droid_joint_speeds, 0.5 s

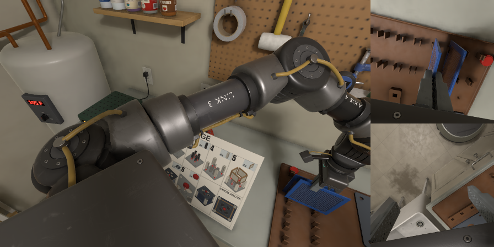R joints 147 62 -125 139 -83 29 161, 343 -390 1239, 0 0 -100, 0 100 0, 110. L joints 102 -5 -127 67 -58 25 101, 599 36 1050, 0 0 -100, 90 43 0, 3. Torso joints 882. Base. Head 54 43. Camera 99 66 1583, 43 59 -68, 81 -59 0

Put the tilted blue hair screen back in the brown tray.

[0.00, 0.00, 0.00, 0.00, 0.00, 0.00, 0.00, 0.00, -0.04, 0.00, -0.01, -0.02, 0.01, -0.02, -0.01, 1.00, 0.000, 0.000, 0.000, 0.000, 0.00, 0.00]
